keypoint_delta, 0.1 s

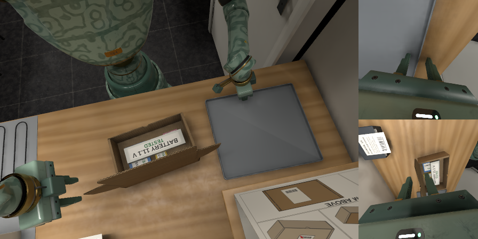R -273 509 13, 17 98 7, -33 -1 95, 33. L 195 759 371, 25 97 4, -16 0 99, 40. Base. Camera 1578, -6 94 33, 100 6 0

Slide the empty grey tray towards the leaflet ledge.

R500500500 L500500500507501461494501540
